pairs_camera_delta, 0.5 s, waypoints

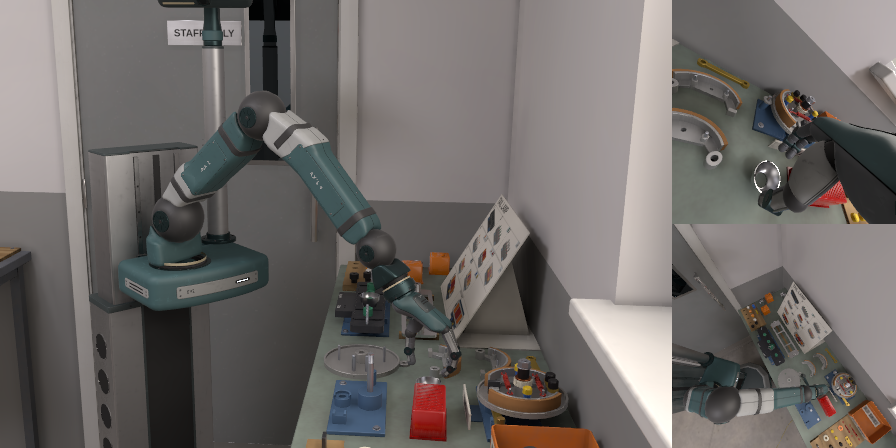R 176 262 1422, -1 97 24, 84 14 -53, 59, tips 15 10 124, 23 84 125, 6 84 125. Base. Camera 627, 1 -97 -23

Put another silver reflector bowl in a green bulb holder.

position x=-1 y=+37 z=+6 rotation rx=-0.2 ry=+0.3 rz=-0.2 grip=+1 thumb thumb_x=+0 thumb_y=+0 thumb_z=+0 index index_x=+0 index_y=+0 index_z=+0 middle middle_x=+0 middle_y=+0 middle_z=+0 | base forward=+0 left=+0 turn_left=+0.0
